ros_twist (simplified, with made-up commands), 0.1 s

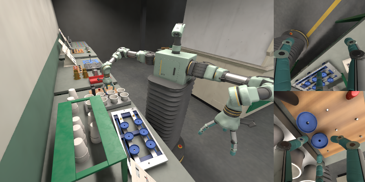R 305 -535 70, 0 0 -100, -99 -11 0, 71, tips 0 -44 147, 37 22 147, -37 22 147. L 386 456 220, 0 0 -100, 62 78 0, 142, tips 0 82 147, 71 -41 147, -71 -41 147. Base. Camera 972 426 708, -66 -57 -49, -66 75 2

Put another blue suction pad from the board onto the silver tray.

right_twist: {linear: {x: -0.001, y: 0.002, z: -0.069}, angular: {x: 0.00, y: 0.00, z: 0.00}}
right_gripper: {position: 0.065}
right_thumb: {thumb_x: 0.000, thumb_y: 0.050, thumb_z: -0.001}
right_index: {index_x: -0.045, index_y: -0.039, index_z: -0.001}
right_middle: {middle_x: 0.040, middle_y: -0.029, middle_z: -0.001}
left_twist: {linear: {x: 0.000, y: 0.000, z: 0.000}, angular: {x: 0.00, y: 0.00, z: 0.00}}
left_gripper: {position: 0.142}
left_thumb: {thumb_x: 0.000, thumb_y: 0.000, thumb_z: 0.000}
left_index: {index_x: 0.000, index_y: 0.000, index_z: 0.000}
left_middle: {middle_x: 0.000, middle_y: 0.000, middle_z: 0.000}
cmd_vel: {linear: {x: 0.000, y: 0.000}, angular: {z: 0.00}}
